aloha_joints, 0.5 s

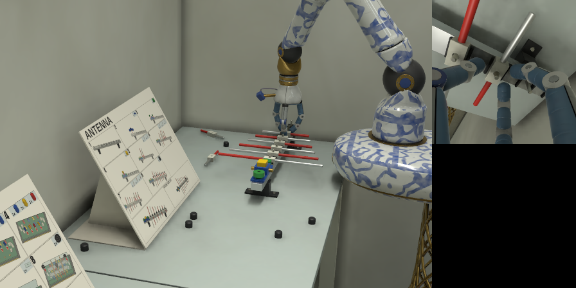R joints -5 28 -31 126 24 32 47, 397 -146 79, -1 -3 -100, -1 -100 3, 30, tips 0 -35 146, 15 8 146, -15 9 146. Torso joints 594. Base. Camera 80 1830 713, 25 -91 -33, -96 -27 2
[-0.083, 0.494, -0.544, 2.191, 0.416, 0.553, 0.820, 0.21, 0.000, -0.035, 0.146, 0.015, 0.008, 0.146, -0.015, 0.009, 0.146, 0.594, 0.000, 0.000, 0.000]

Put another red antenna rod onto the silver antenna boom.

[-0.165, 0.388, -0.555, 2.084, 0.256, 0.737, 0.750, 0.22, 0.000, -0.035, 0.146, 0.015, 0.009, 0.147, -0.015, 0.009, 0.146, 0.594, 0.000, 0.000, 0.000]
